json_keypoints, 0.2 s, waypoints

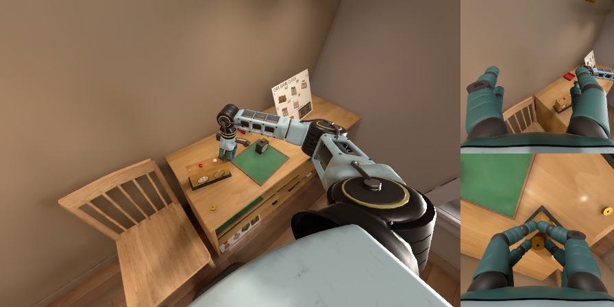R 506 -290 130, 0 1 -100, -58 81 1, 0, tips 18 -7 129, 19 7 128, -19 18 131, -19 -16 131. L 436 197 561, 79 -60 -14, -61 -79 -1, 112, tips 19 66 131, 19 -66 131, -19 -66 131, -19 66 131. Base. Head -33 48. Camera 119 -43 672, 55 -37 -75, -55 -83 0
{"right": {"points": [506.5, -291.1, 249.8, 512.2, -298.0, 129.7, 500.5, -281.7, 129.9], "thumb": [18.4, -6.6, 128.6], "index": [18.6, 6.7, 128.0], "middle": [-18.6, 18.2, 131.3], "ring": [-18.6, -16.3, 131.2]}, "left": {"points": [341.3, 269.5, 578.3, 395.4, 145.0, 560.9, 475.7, 249.4, 561.8], "thumb": [18.6, 66.1, 131.0], "index": [18.6, -66.2, 131.0], "middle": [-18.6, -66.2, 131.0], "ring": [-18.6, 66.2, 131.0]}, "base": [0.0, 0.0, 0.000], "head": [-0.584, 0.845]}

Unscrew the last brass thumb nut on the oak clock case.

{"right": {"points": [514.7, -297.5, 250.2, 525.8, -300.8, 130.2, 503.6, -293.0, 130.2], "thumb": [18.4, -9.3, 129.5], "index": [18.6, 10.7, 129.0], "middle": [-18.6, 12.2, 129.3], "ring": [-18.6, -11.1, 129.1]}, "left": {"points": [341.4, 269.5, 578.4, 395.5, 145.0, 560.9, 475.8, 249.4, 561.8]}, "base": [-0.1, -0.1, 0.000]}
